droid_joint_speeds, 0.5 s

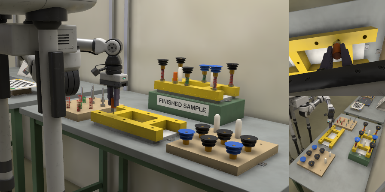R joints -87 104 79 137 72 87 -56, 545 85 77, 0 0 -100, -9 100 0, 19. Torso joints 617. Base. Camera -397 -976 407, 71 67 -21, 69 -72 2

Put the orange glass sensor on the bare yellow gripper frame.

[-0.03, -0.01, 0.02, 0.02, 0.03, -0.01, 0.00, 1.00, 0.000, 0.000, 0.000, 0.000]
